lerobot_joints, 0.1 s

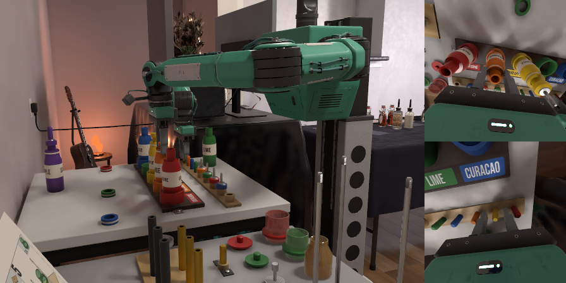R joints 78 45 -99 121 -107 80 -102, 457 -167 33, 0 0 -100, 1 -100 0, 37. L joints 87 33 -91 96 87 -88 64, 602 127 137, 0 0 -100, 0 -100 0, 38. Torso joints 619. Base. Camera 824 1175 368, -33 -92 -20, -94 34 -1
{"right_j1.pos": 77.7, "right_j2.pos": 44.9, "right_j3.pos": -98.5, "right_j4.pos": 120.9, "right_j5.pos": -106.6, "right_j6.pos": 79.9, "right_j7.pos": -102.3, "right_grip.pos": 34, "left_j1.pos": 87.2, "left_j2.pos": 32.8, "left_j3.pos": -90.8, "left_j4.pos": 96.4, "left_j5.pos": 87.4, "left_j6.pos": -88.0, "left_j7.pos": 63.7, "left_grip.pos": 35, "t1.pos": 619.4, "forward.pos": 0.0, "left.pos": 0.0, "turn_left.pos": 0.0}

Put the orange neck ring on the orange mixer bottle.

{"right_j1.pos": 77.6, "right_j2.pos": 44.9, "right_j3.pos": -98.5, "right_j4.pos": 120.9, "right_j5.pos": -106.6, "right_j6.pos": 79.9, "right_j7.pos": -101.8, "right_grip.pos": 0, "left_j1.pos": 87.1, "left_j2.pos": 32.8, "left_j3.pos": -90.8, "left_j4.pos": 96.4, "left_j5.pos": 87.3, "left_j6.pos": -88.0, "left_j7.pos": 63.7, "left_grip.pos": 53, "t1.pos": 619.2, "forward.pos": 0.1, "left.pos": 0.0, "turn_left.pos": 0.0}
